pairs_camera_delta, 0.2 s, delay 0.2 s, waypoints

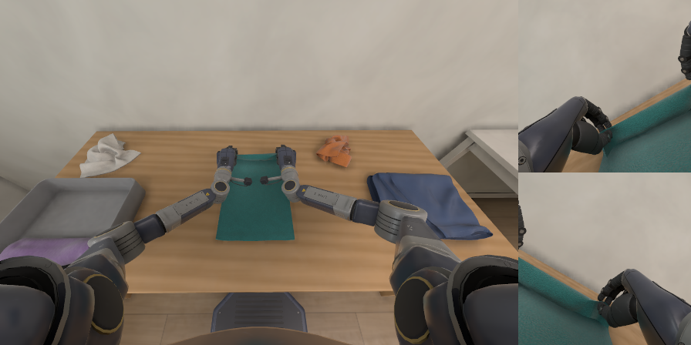R 90 -82 802, -10 -17 98, 3 -99 -16, 0, tips 16 43 122, 22 59 126, 4 58 125, -13 53 122, -28 54 109. L -112 -78 800, 10 -17 98, 3 99 17, 1, tips 17 -42 123, 22 -58 125, 4 -58 126, -13 -51 121, -27 -53 109. Base. Head 0 52. Camera 1427, 0 -62 -79

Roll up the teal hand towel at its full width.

R: position x=+0 y=+22 z=-1 rotation rx=-1.6 ry=+0.1 rz=-0.2 grip=-1 thumb thumb_x=+0 thumb_y=+8 thumb_z=-4 index index_x=-1 index_y=-10 index_z=-4 middle middle_x=+0 middle_y=-3 middle_z=-1 ring ring_x=+0 ring_y=+1 ring_z=+0 little little_x=+0 little_y=+1 little_z=+0 | L: position x=+0 y=+21 z=-1 rotation rx=-1.7 ry=-0.3 rz=+0.2 grip=-1 thumb thumb_x=+0 thumb_y=-12 thumb_z=-5 index index_x=-1 index_y=+10 index_z=-4 middle middle_x=+0 middle_y=+4 middle_z=-2 ring ring_x=+0 ring_y=-1 ring_z=+0 little little_x=+0 little_y=+0 little_z=+0 | base forward=+0 left=+0 turn_left=+0.0 | head pan=+0.1 tilt=+0.0
